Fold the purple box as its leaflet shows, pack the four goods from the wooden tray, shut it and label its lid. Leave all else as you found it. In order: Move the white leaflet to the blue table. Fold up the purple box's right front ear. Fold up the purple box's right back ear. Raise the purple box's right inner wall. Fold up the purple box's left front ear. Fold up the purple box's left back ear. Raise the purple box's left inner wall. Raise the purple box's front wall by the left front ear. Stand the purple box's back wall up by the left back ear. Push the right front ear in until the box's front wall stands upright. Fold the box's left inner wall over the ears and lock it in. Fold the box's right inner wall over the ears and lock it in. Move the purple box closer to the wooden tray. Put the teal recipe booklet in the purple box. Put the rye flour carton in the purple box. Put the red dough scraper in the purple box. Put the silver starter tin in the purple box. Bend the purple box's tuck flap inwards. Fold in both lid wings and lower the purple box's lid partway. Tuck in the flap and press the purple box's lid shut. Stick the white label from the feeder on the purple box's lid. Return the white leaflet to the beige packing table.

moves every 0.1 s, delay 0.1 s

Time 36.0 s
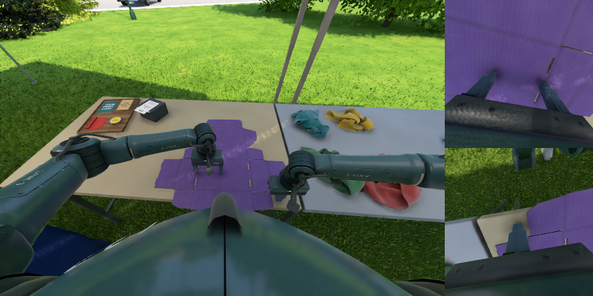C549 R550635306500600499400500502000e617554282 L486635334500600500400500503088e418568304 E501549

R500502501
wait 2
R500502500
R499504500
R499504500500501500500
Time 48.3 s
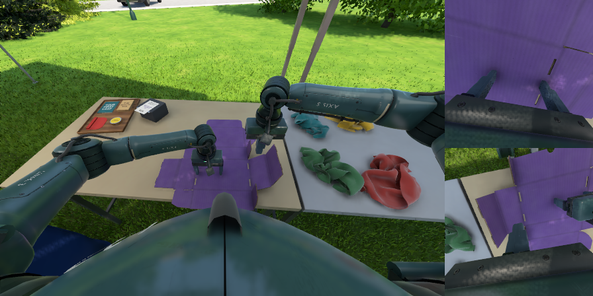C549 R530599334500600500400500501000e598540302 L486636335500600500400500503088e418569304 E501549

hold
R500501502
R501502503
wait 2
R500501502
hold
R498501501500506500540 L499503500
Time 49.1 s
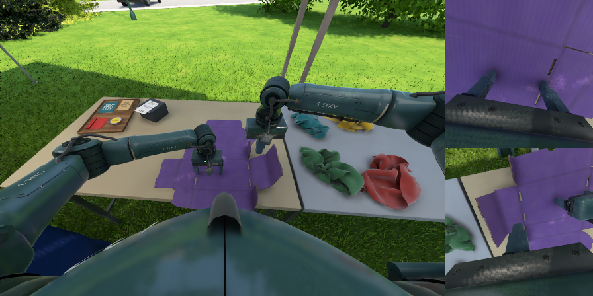C549 R530599335500600500400500501000e598540302 L486636335500600500400500503088e418569304 E501549

R494502501500518500540 L499488500
R491503501500526500540 L497475499500501500460
R490503500500528500540 L493470496500500500460
R491505500500529500540 L488478491500500500460
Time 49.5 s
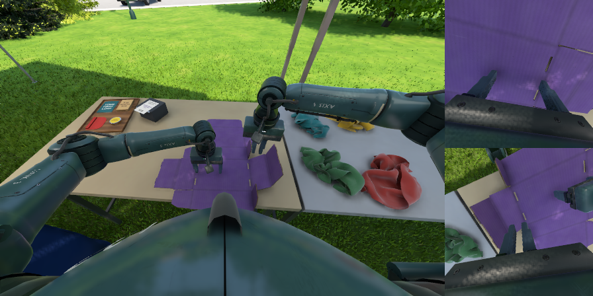C549 R528599334500600500403500524017e596540302 L485630334500600500400500503082e417566304 E501549

R493506501500529500540 L483487488500500500460
R494507500500529500540 L480492485500500500460
R494507500500529500540 L479494483500500500460
R494507500500529500535 L479494483500500500460
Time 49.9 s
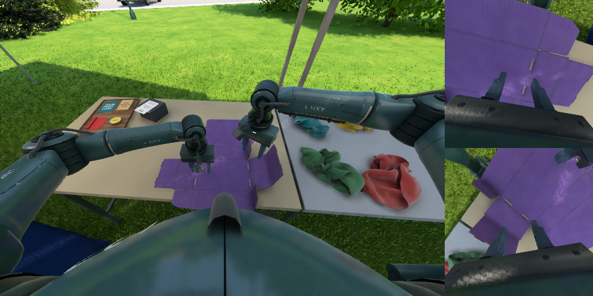C549 R525602335500600500423500564053e594542304 L478623329500600500400500503046e408563302 E501549

R494508501501529500500e494501503 L478494483499500500463
R494508501501529500500 L478495483
R495508500500529500500 L478495483
R496508500500528500500 L479496484
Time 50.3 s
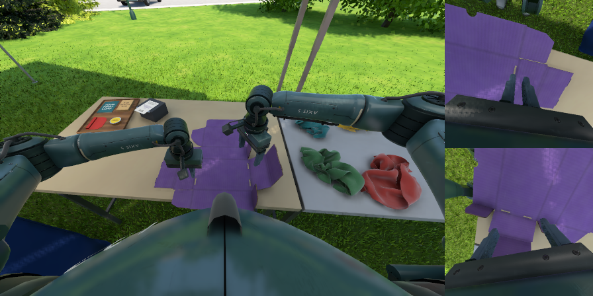C549 R522605335500600500463500593088e591544305 L467620321500600500400500503005e395560294 E501549

R496508500500528500500 L480499485
R496516500500524500500 L479505485
R496532500500513500500 L476513485
R497544500 L474521486
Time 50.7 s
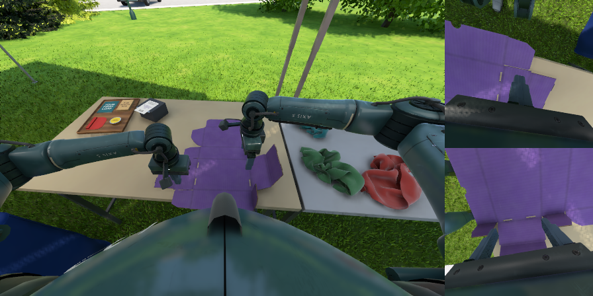C549 R520610335500600500498500600088e589547306 L459620315500600500400500503000e388559289 E501549

R499549500 L475527487
R500544500 L480526490
R500531500 L489520495
R500521500 L496516499
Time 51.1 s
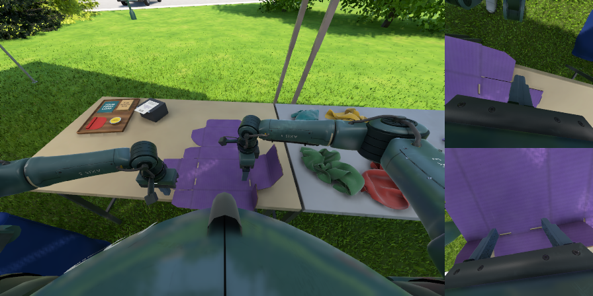C549 R519629335500600499501501600088e586556305 L449630309500600499400500503000e381560279 E501549

R500517500 L499515499
R501513500 L500511500
L500505500
R501508499
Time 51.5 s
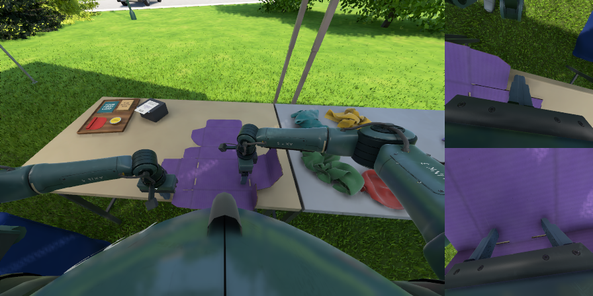C549 R519636336500600500501500600088e585560305 L448637309500600500400500503000e381562279 E501549

hold
L500502501500500500500
L502502501
R501509500 L505502500
R501510500 L509502500
R501511500 L511502500
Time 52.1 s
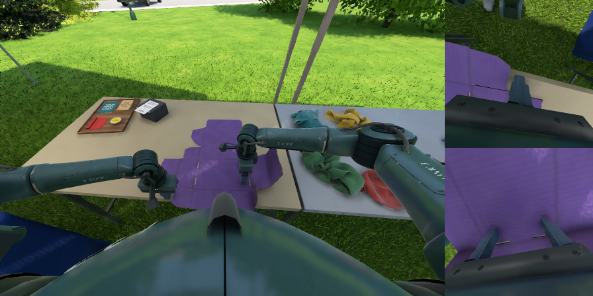C549 R519636336500600500501500600088e585560305 L448637309499600500400499503000e382563279 E501549

L510499500
L507494500
L506485500
L510476501
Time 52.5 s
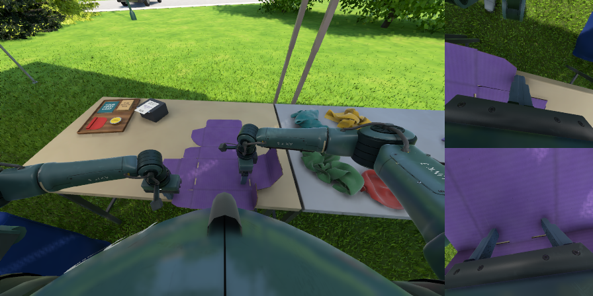C549 R519636336500600500501500600088e585560305 L451636309499600500400499503000e384563281 E501549

L517473501
L523476501
L529482501
L534492501
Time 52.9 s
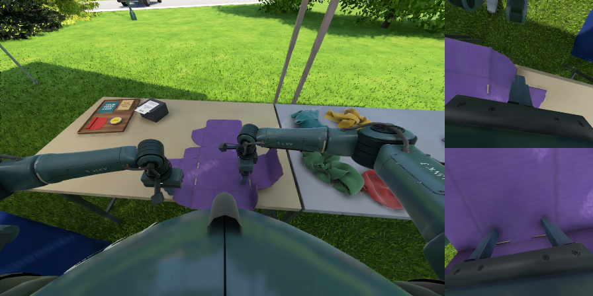C549 R519636336500600500501500600088e585560305 L456625309498600500400498503000e386561285 E501549

L536503500
L532506500
R501511500 L530510500
L528515500
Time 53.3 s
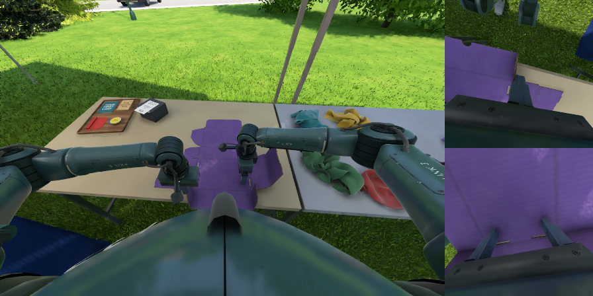C549 R519636336500600500501500600088e585560305 L471624308499600500400499503000e399566295 E501549

L522521500
L516526501
L510523501
L504512501
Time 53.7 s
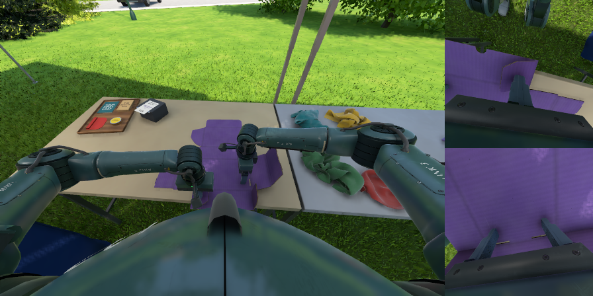C549 R519636336500600500501500600088e585560305 L480632308500600500400500503000e405571297 E501549

hold
hold
R500511500500500500500 L499492519
L496481537
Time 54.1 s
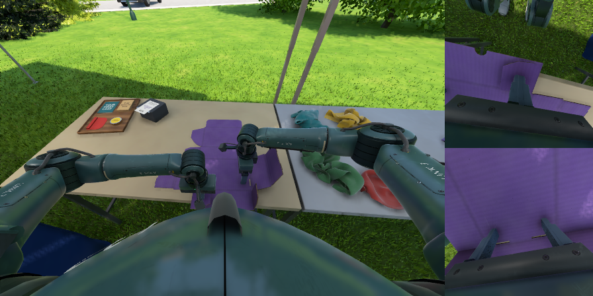C549 R519636336500600500501500600088e585560305 L481634308500600500400500504000e406572297 E501549

L490481546500499500500
L483488544
L476497542
L472503541
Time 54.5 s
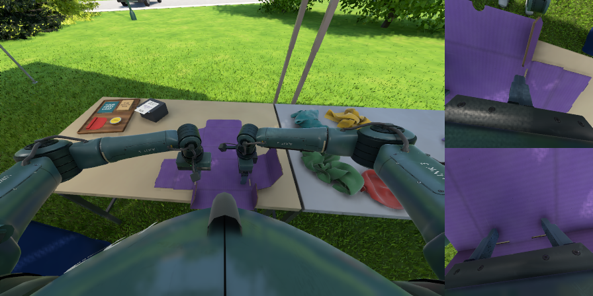C549 R519636336500600500501500600088e585560305 L475627327500600500400500503000e406566300 E501549

L470506542
L469507542
L470507542
L470506541
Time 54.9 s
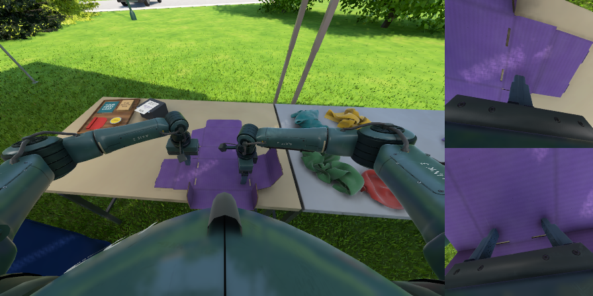C549 R519636336500600500501500600088e585560305 L460630348500600499400500503000e404563300 E501549

L471507540
L474509537
L485514525
L498517510
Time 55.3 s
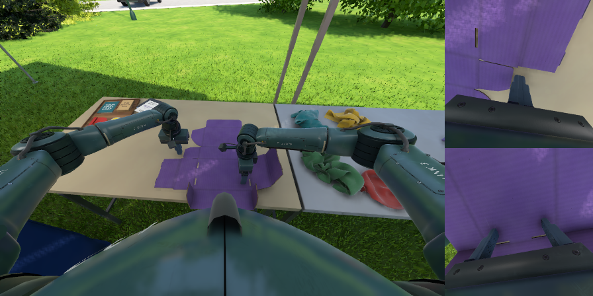C549 R519636336500600500501500600088e585560305 L451633362500600499400500502000e407562302 E501549

L507513502
L510505501
L509496501
L505490500
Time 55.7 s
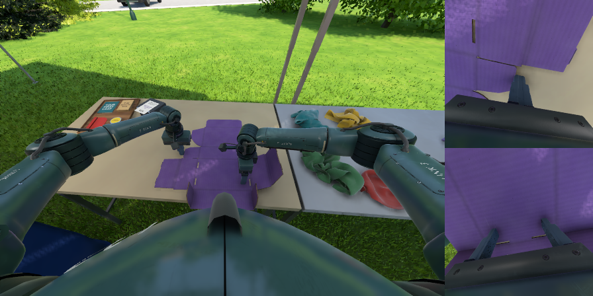C549 R519636336500600500501500600088e585560305 L453636363500600500400500502000e411564303 E501549

L509481500
L514475500
L521475500
L527480500
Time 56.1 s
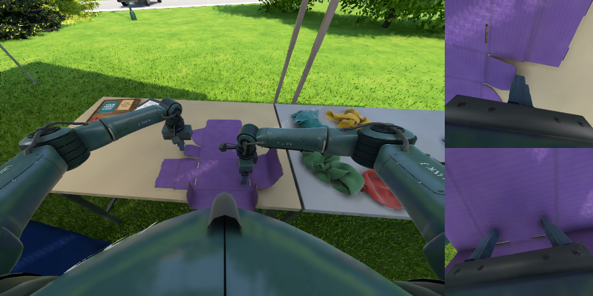C549 R519636336500600500501500600088e585560305 L455627363499600500400499502000e410561304 E501549

L533489500
L536499500
L533506500
L531509500
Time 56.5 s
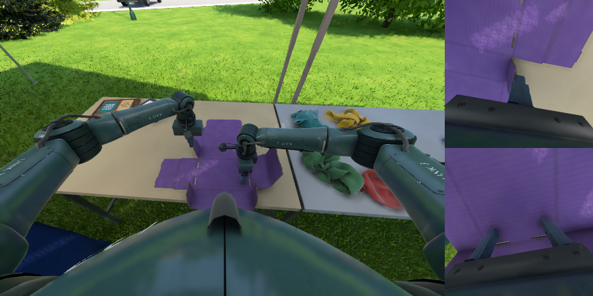C549 R519636336500600500501500600088e585560305 L468623362499600500400499503000e416559308 E501549

L528515500
L525519501
L519524501
L513527501
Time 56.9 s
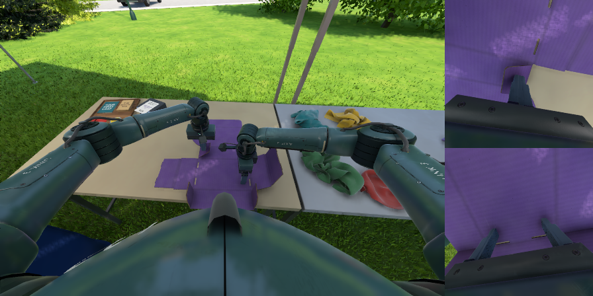C549 R519636336500600500501500600088e585560305 L480629362500600500400500503000e427562310 E501549

L506518501
hold
L501504501
hold
L501502498
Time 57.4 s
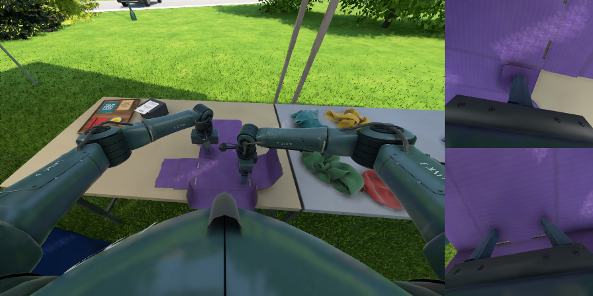C549 R519636336500600500501500600088e585560305 L483634362500600500400500502000e431564310 E501549

L498491482
L493481465
L480481467e457498488
L468490474
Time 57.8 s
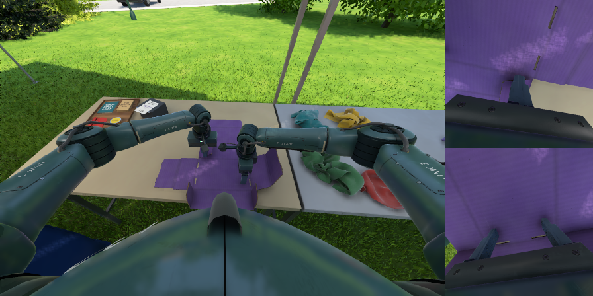C549 R519636336500600500501500600088e585560305 L480629353500600500400500503000e423563308 E501549

L457499481
L450504487
L448506489
L448506489
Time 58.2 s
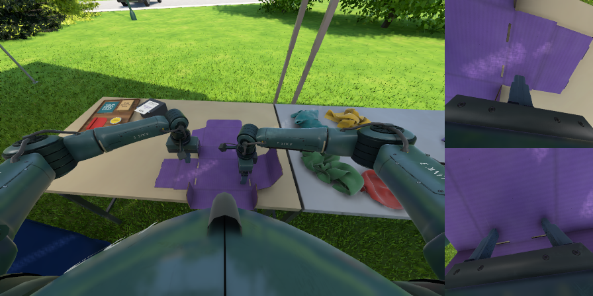C549 R519636336500600500501500600088e585560305 L461629345500600500400500503000e404563300 E501549

L448506489
L448507489
L450508489
L456509491
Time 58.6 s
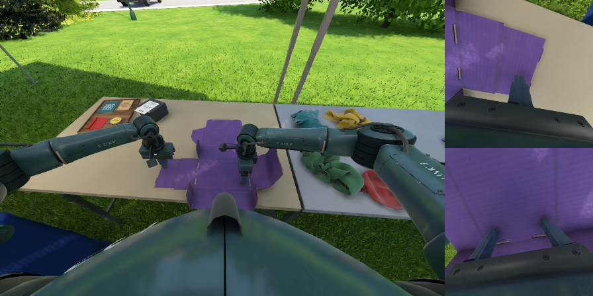C549 R519636336500600500501500600088e585560305 L438631339500600500400500503000e388560288 E501549

L475514494
L494518498
L502513501
hold
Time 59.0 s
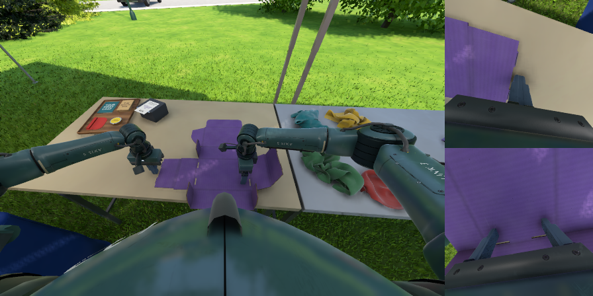C549 R519636336500600500501500600088e585560305 L429637337500600500400500503000e382560282 E501549

hold
L505502502500501500500
L509501502
L508497501
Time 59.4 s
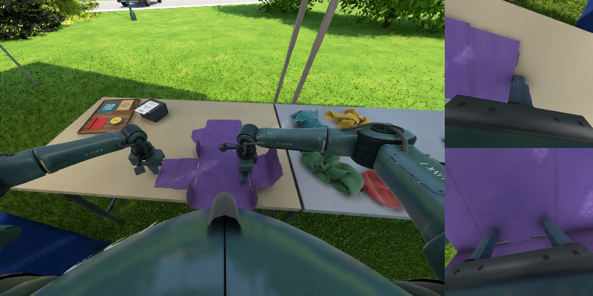C549 R519636336500600500501500600088e585560305 L430637337500600500400500503000e383560282 E501549

L504492501
L506487501
L508483501
L511480501
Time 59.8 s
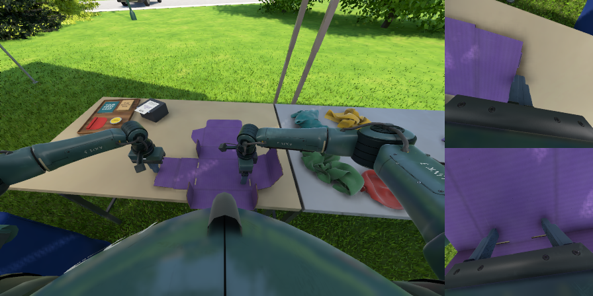C549 R519636336500600500501500600088e585560305 L431633337499600500400499503000e383559283 E501549

L515479501
L520481501
L520485501
L505495501
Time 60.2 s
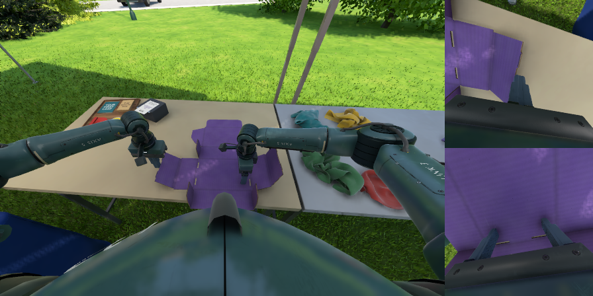C549 R519636336500600500501500600088e585560305 L437623337499600500400499503000e384557285 E501549

L489506502
L483515502
L485521502
L489526501
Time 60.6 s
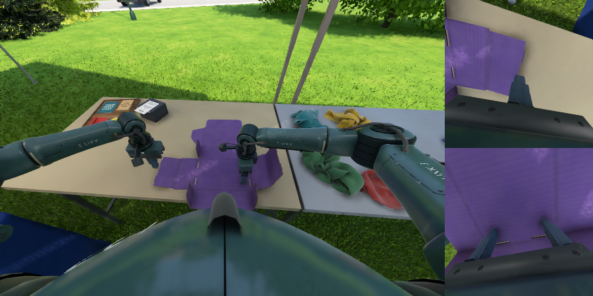C549 R519636336500600500501500600088e585560305 L432627337500600500400500504000e382557283 E501549

L494525501
L502514501
L509500501
L510489500
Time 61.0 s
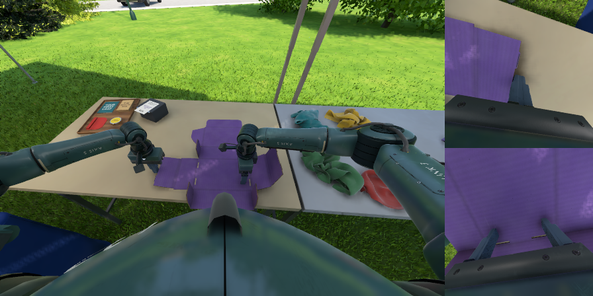C549 R519636336500600500501500600088e585560305 L431634337500600500400500503000e383560282 E501549

L510482501
L514476501
L519473500
L524474500
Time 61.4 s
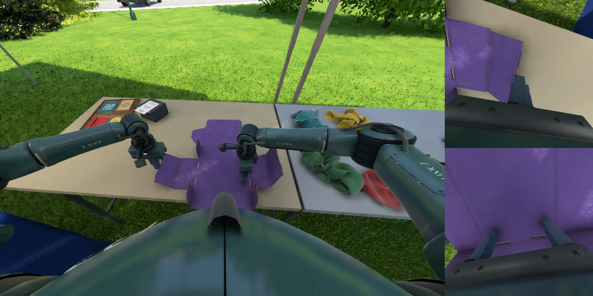C549 R519636336500600500501500600088e585560305 L435625337499600500400499503000e383558284 E501549

L527477500
L531482500
L534488500
L537491500
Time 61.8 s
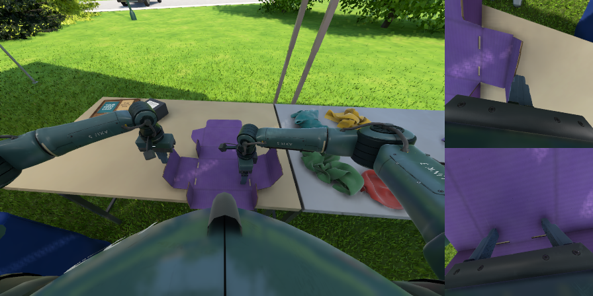C549 R519636336500600500501500600088e585560305 L447616336499600500400499503000e387556289 E501549

L538492500
L539492500
L540493500
L540498500
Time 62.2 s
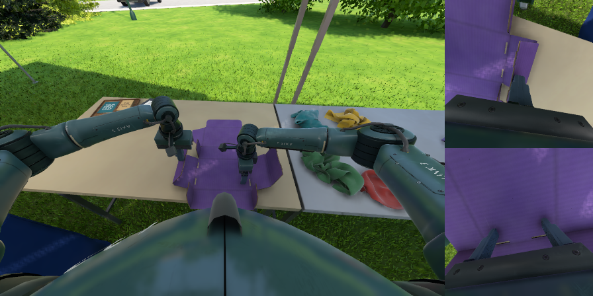C549 R519636336500600500501500600088e585560305 L463612336499600500400499503000e397557297 E501549

L540504500
L539510499
L534510500
L511491501
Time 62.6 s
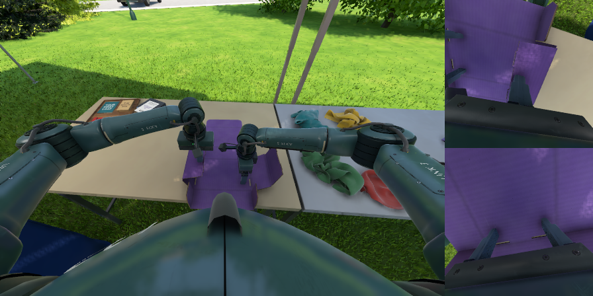C549 R519636336500600500501500600088e585560305 L481613335499600500400499504000e410559305 E501549

L487469502
L469464502500500499500
L464470502
L476483502
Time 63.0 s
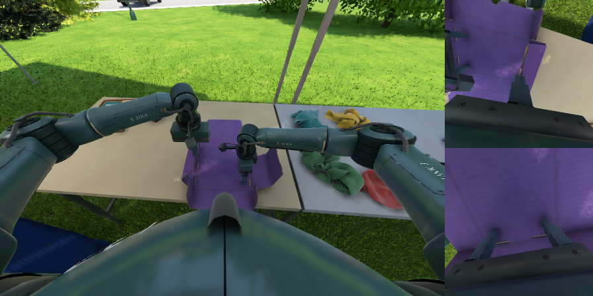C549 R519636336500600500501500600088e585560305 L472600335500600500400500504000e404553303 E501549

L492495502
hold
hold
hold
L500502502
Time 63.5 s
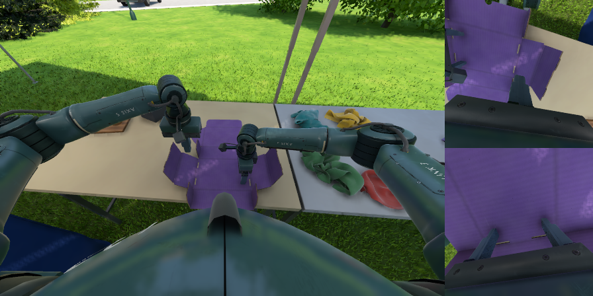C549 R519636336500600500501500600088e585560305 L470598335500600500400500504000e402552303 E501549

L500503503
hold
hold
hold
R501512500500499498500 L500510483502500500528
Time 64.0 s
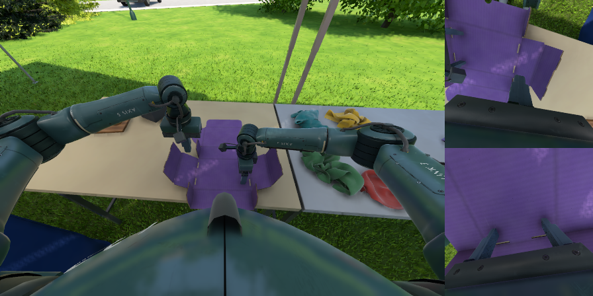C549 R519636336500600500501500600088e585560305 L470599336500600500400500504000e402552303 E501549

R501513500500500496500 L500519465504500500500
R501515500500500494500 L500522459505500500500
R501516500500500494500 L500522460505500500500
R501517500500500494500 L500523460505500500500
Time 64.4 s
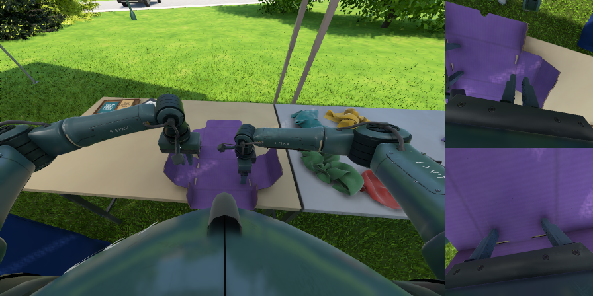C549 R519636336505600500501500600088e582560306 L470605323500600506400500504018e398556299 E501549

R502518500500500494500 L501523462504500500500
R502519500500500495500 L501524471503500500500
R502520500 L500526481502500500500
R502520500500500498500 L499529492
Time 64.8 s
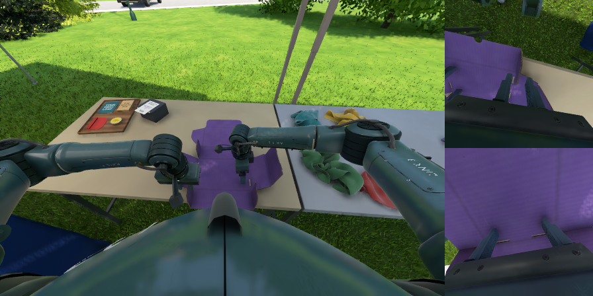C549 R519636336512599500501500600088e579559308 L470615307500599513400500504028e395562294 E501549

L499528499
L500518502
hold
hold
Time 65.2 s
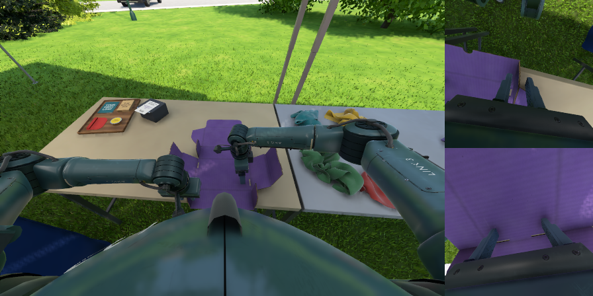C549 R519636336514599500501500600088e578559308 L470625304500599514400500503028e395567292 E501549

L500501502500500500496
hold
L499501502499500500496
L500501502499500500496
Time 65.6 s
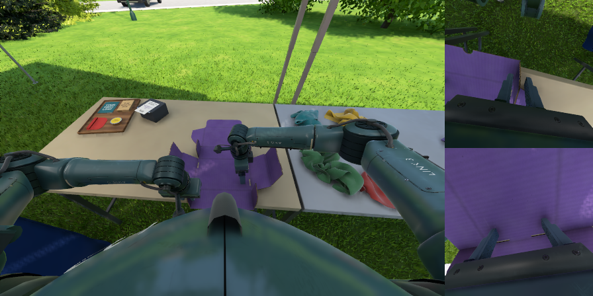C549 R519636336513599500501500600088e578559308 L470626304500599514400500503023e394567292 E501549

hold
L500501502500500500496
hold
L500501502499500500496
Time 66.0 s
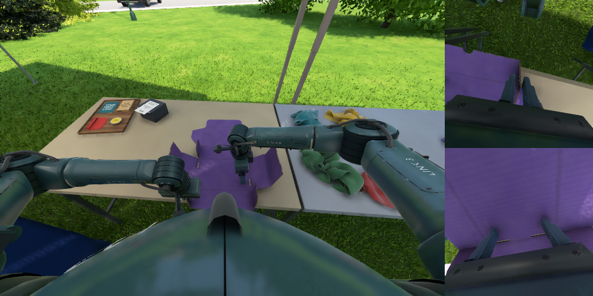C549 R519636336514599500501500600088e578559308 L470625304500599515400500503016e394567292 E501549

hold
L500501503500500500497
hold
L500501502499500500497
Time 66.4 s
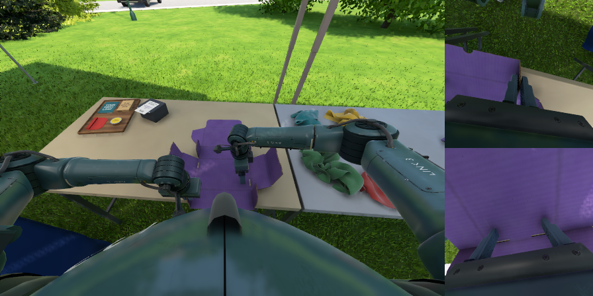C549 R519636336514599500501500600088e578559308 L470625305500599514400500503008e395567292 E501549

hold
hold
L497501502
L497497506498500501497
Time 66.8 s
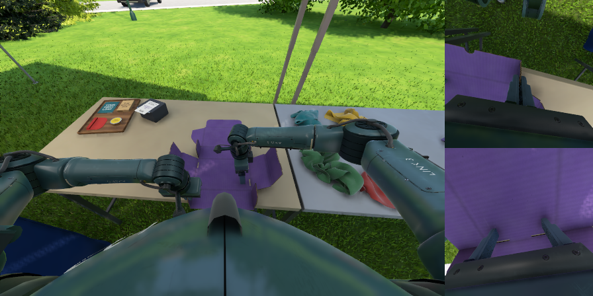C549 R519636336513599500501500600088e578559308 L470625304501599514400501503003e394567292 E501549

L497494512495500501500
L498491518494500501500
L500489523495500501506
L502489527496499501500
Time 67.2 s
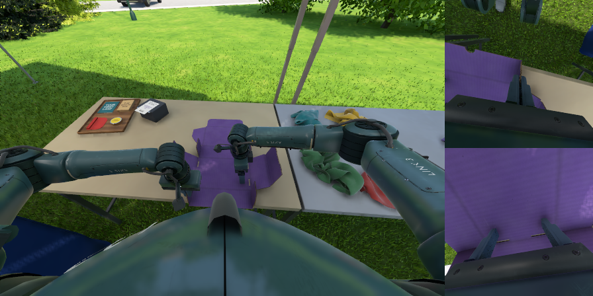C549 R519636337513599500503500600088e578559308 L470624308500600503400500505002e395565293 E501549

L502491530496499500500
L502496531495498500500
L502501532495498500500
L502507530494498500500
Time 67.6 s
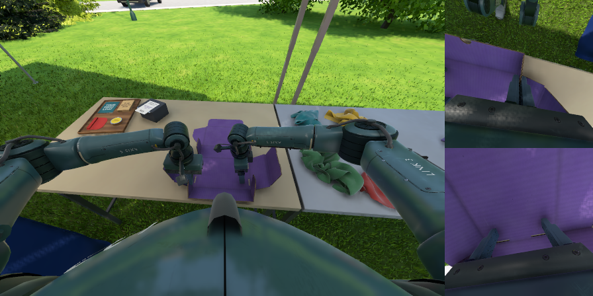C549 R519636337513599500503500600088e578559308 L470620319499600491400500505003e400563298 E501549

L502511528494498500500
L502516526495498500500
L502519523496498500500
L501520518497499500500
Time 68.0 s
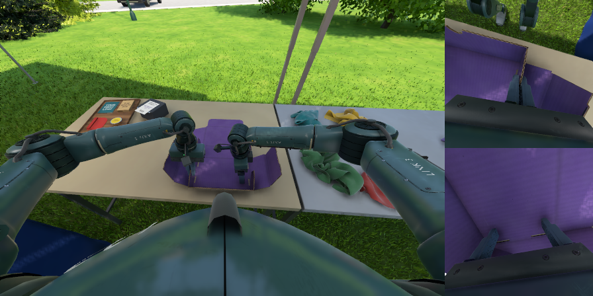C549 R519636337513599500503500600088e578559308 L471623328499598481400500504003e405563301 E501549

L501521514498499501500
L501522511498499500500
L501522508498499500500
L501517503
